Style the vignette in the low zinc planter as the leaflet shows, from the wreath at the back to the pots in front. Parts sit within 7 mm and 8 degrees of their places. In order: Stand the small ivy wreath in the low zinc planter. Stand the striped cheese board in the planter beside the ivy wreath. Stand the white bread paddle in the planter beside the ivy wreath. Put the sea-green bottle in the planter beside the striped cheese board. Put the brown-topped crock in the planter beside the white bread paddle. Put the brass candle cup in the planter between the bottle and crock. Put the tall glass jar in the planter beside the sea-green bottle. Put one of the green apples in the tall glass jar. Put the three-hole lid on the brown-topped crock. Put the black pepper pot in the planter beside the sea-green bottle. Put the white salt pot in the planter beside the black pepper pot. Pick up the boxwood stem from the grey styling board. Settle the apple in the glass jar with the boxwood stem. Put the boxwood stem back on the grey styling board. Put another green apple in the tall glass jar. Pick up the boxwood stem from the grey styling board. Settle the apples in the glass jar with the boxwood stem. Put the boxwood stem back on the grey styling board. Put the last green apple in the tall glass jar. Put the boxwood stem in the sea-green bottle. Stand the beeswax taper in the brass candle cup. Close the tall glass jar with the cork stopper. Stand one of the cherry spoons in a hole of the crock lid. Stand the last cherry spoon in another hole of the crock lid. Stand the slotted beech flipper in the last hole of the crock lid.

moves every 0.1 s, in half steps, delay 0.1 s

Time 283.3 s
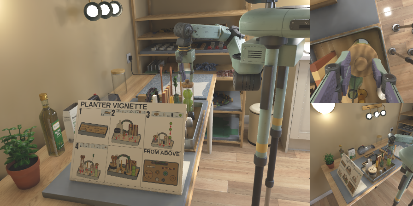C522 R537595574507599512586500449035e607554616

R493444522497498501500
R488454540494494501500e507496497
R479468565493490503500e523492494
R473476585492488504500e520504499
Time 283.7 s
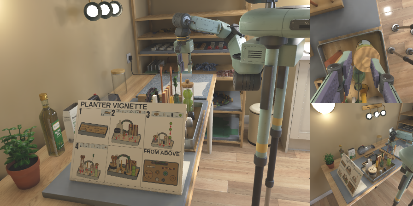C522 R535584580506599509587500451030e607552615

R471482591491488506500e511516505
R472488589491488506500e512504501
R474490583492488504500e506498499
R475488582494488506500
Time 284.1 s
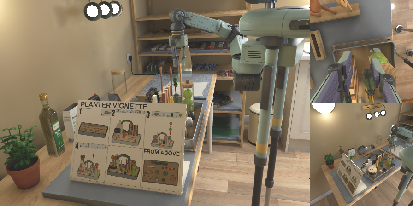C522 R529581599501600502591500459030e611553615

R472490589492488504500
R469492597491486503500e477496502
R470498593492486504500e477490499
R473504581494488506500e473504504
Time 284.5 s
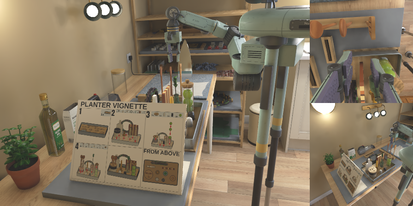C522 R523578618499600495595499468030e607554616

R479520561
R486530543499496502500
R492526523
R496520509
